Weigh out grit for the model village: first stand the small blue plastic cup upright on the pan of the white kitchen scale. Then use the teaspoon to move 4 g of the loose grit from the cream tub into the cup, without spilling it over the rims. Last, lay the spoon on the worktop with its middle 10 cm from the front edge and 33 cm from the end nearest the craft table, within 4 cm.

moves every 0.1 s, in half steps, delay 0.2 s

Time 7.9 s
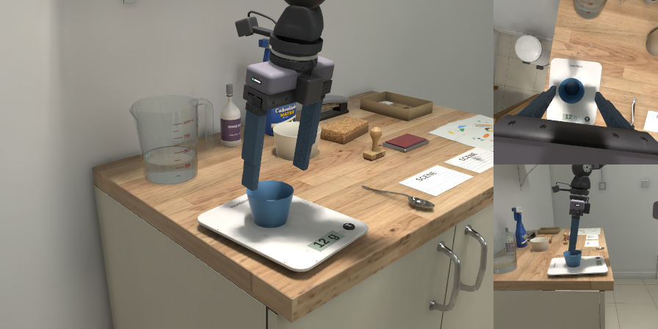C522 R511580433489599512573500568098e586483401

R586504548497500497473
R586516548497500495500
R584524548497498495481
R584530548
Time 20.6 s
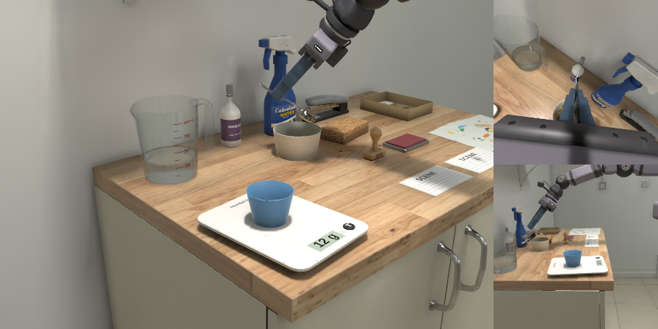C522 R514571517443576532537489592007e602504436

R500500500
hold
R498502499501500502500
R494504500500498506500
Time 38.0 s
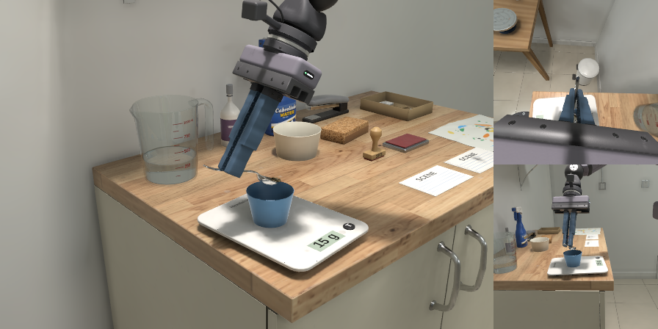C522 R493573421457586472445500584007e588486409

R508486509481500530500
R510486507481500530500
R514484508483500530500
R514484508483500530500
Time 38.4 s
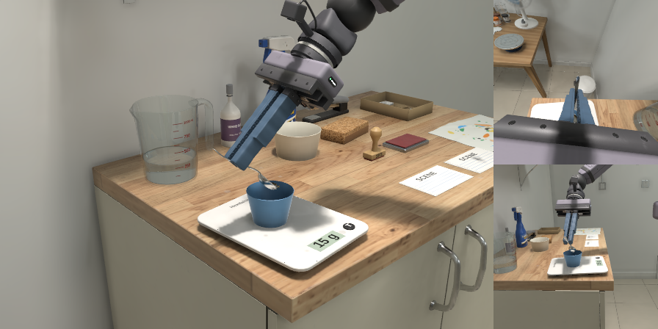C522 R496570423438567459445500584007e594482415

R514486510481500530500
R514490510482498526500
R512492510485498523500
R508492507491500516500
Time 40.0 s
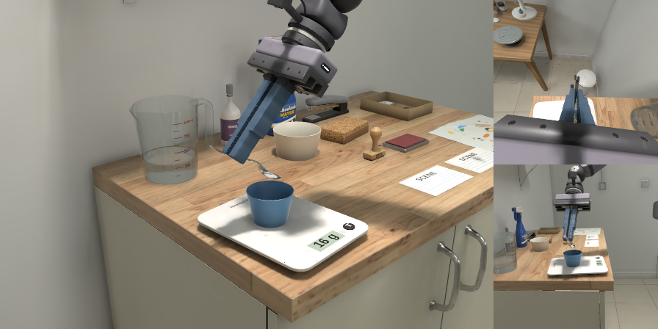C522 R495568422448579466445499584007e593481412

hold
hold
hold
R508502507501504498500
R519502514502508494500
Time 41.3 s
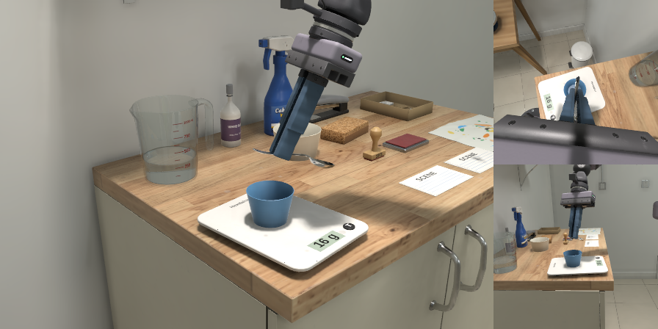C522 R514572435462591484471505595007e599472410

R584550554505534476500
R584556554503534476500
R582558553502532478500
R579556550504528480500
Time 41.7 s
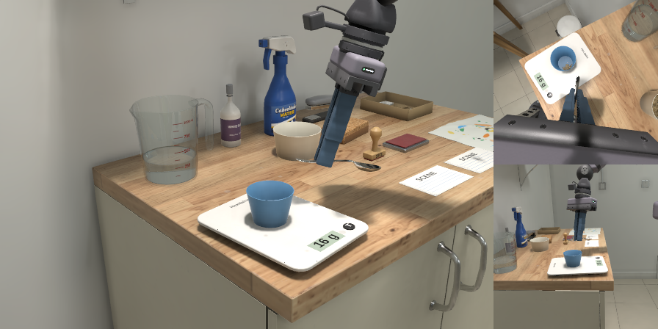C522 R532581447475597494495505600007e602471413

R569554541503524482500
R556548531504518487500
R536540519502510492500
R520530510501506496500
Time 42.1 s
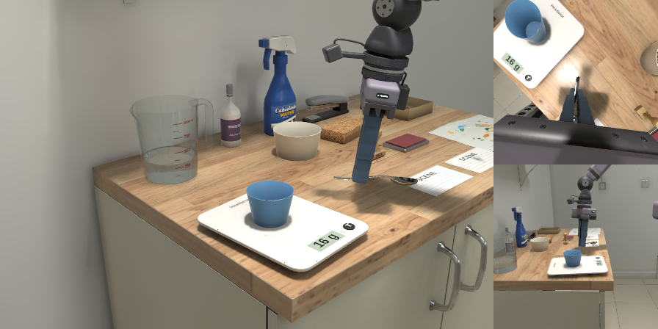C522 R547592456487599500515502599007e602475418

R509520505
R502510501
hold
hold
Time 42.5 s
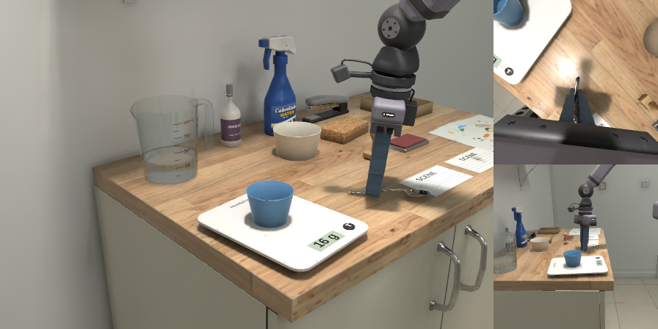C522 R554600460493600502523500597007e602478421

hold
R500500500500500500523
hold
hold
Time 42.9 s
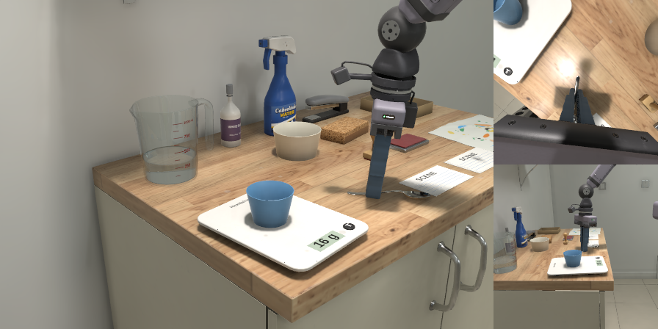C522 R554601460493600502523500597007e602478421

hold
R500492500500500500515
R500480500
R500460500500500500540
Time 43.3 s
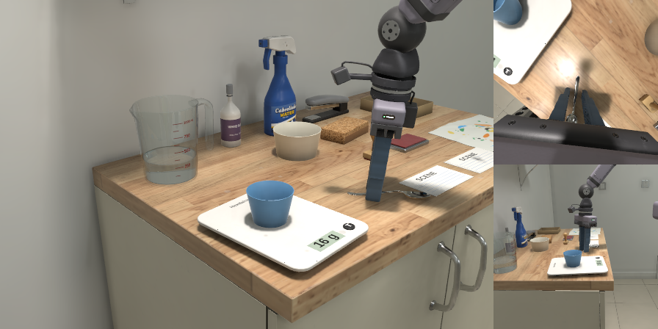C522 R554601460493600502523500597043e602478421

R500436500500500500540
R500416500500500500540
R500406500500500500540
R501416498498500499526
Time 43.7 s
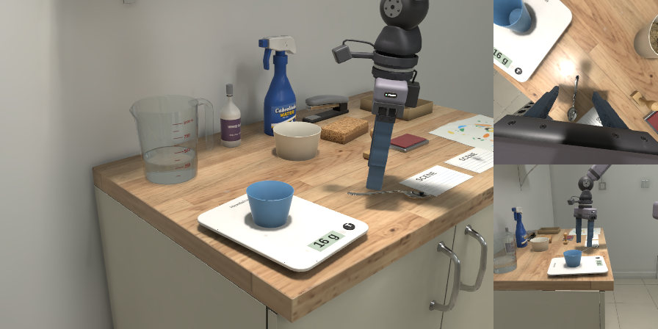C522 R554590460493600502523500597087e604473419

R501440498
R500466500
hold
hold
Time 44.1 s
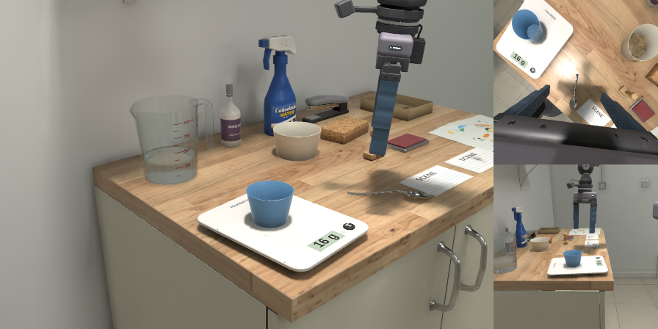C522 R554574460493600502523500597128e609466415

hold
hold
hold
hold
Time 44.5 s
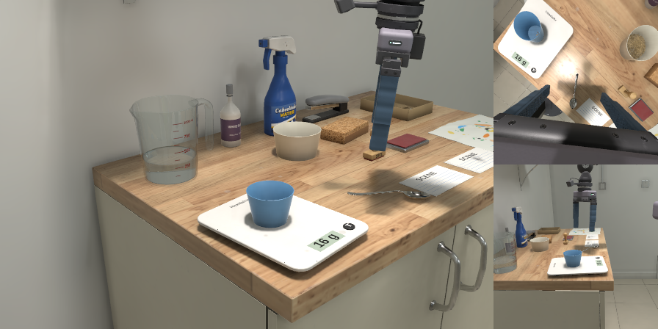C522 R554573460493600501523500597128e609465414

hold
hold
hold
hold
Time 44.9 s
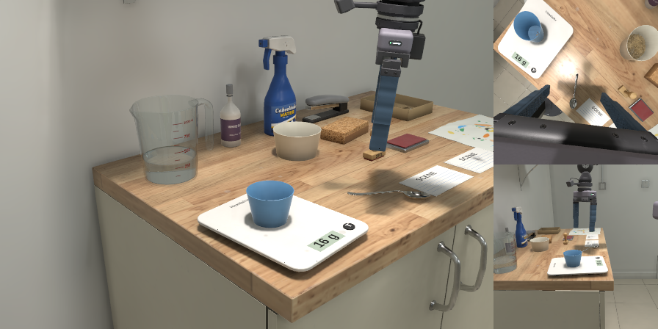C522 R554573460493600501523500597128e609465414

hold
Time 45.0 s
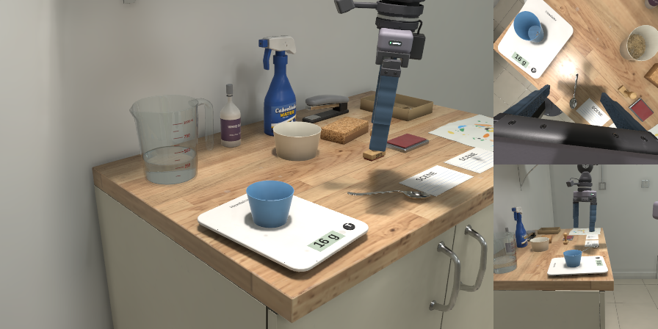C522 R554573460493600501523500597128e609465414

hold
hold
hold
hold
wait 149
done
